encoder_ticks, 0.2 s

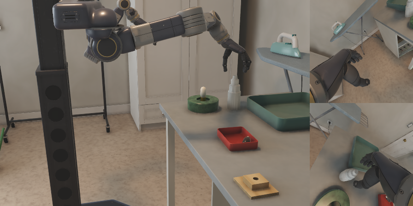R joints 2 102 -102 57 71 -77 76, 650 -14 982, -1 -1 -100, 95 -32 -1, 65, tips 15 7 125, 21 87 126, 4 87 125, -12 88 121, -27 89 109. L joints -89 -66 143 109 76 -109 -1, 348 448 1047, 0 0 -100, -100 0 0, 73, tips 15 -3 124, 21 -91 125, 4 -91 125, -12 -92 122, -28 -93 108. Torso joints 523. Base. Camera -3 -1386 1312, 20 93 -31, 98 -21 -2
2076,3212,893,2695,2856,1169,2915,65,15,7,125,21,87,126,4,87,125,-12,88,121,-27,89,109,1030,1300,3676,3291,2912,813,2040,73,15,-3,124,21,-91,125,4,-91,125,-12,-92,122,-28,-93,108,523,0,0,2048

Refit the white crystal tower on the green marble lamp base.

2077,3213,893,2695,2856,1169,2914,65,15,6,125,21,86,126,4,86,125,-12,87,121,-28,90,109,1030,1299,3676,3291,2912,813,2040,74,15,-3,124,21,-92,125,4,-91,125,-12,-92,122,-28,-94,107,523,0,0,2048
